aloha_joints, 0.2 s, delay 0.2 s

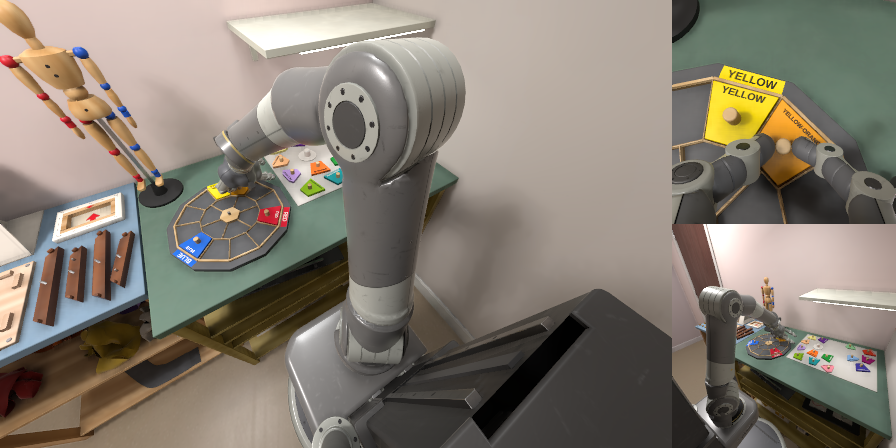R joints 34 10 47 117 -22 22 96, 650 101 48, 59 13 -80, 20 -98 -1, 15, tips 0 -21 176, 30 110 168, 0 17 179, -30 111 168. Torso joints 515. Base. Camera 4 118 557, 52 -32 -79, -52 -85 0
[0.601, 0.173, 0.814, 2.051, -0.385, 0.391, 1.673, 0.10, 0.000, -0.021, 0.176, 0.030, 0.110, 0.168, 0.000, 0.017, 0.179, -0.030, 0.111, 0.168, 0.515, 0.000, 0.000, 0.000]

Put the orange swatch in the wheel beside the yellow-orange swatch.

[0.648, 0.147, 0.850, 2.028, -0.325, 0.437, 1.596, 0.23, 0.000, -0.030, 0.176, 0.030, 0.121, 0.159, 0.000, 0.028, 0.178, -0.030, 0.123, 0.159, 0.515, 0.000, 0.000, 0.000]
